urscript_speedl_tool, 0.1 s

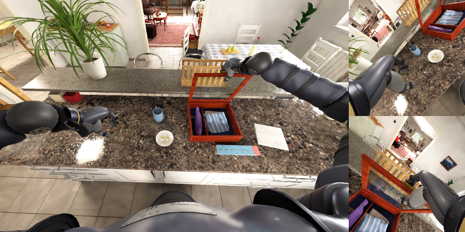R 266 354 547, -2 95 32, -8 -32 95, 29, tips 15 25 125, 24 68 125, 7 68 125, -10 40 66, -22 39 60. L -256 396 248, 0 100 0, -33 0 -95, 30, tips 15 -24 124, 24 -69 125, 7 -69 125, -10 -40 66, -22 -39 60. Base. Head -6 52. Camera 713, 0 78 62, 100 0 0

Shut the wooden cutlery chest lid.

speedl(in_tool([0.003, -0.028, -0.001, 0.00, 0.00, 0.00]), a=5) # right
rq_move(185) # right
set_thumb([0.000, 0.000, 0.000]) # right
set_index([0.000, 0.000, 0.000]) # right
set_middle([0.000, 0.000, 0.000]) # right
set_ring([0.000, 0.000, 0.000]) # right
set_little([0.000, 0.000, 0.000]) # right
speedl(in_tool([0.000, 0.000, 0.000, 0.00, 0.00, 0.00]), a=5) # left
rq_move(176) # left
set_thumb([0.000, 0.000, 0.000]) # left
set_index([0.000, 0.000, 0.000]) # left
set_middle([0.000, 0.000, 0.000]) # left
set_ring([0.000, 0.000, 0.000]) # left
set_little([0.000, 0.000, 0.000]) # left
set_base([0.000, 0.000, 0.00])
set_head([0.00, 0.00])
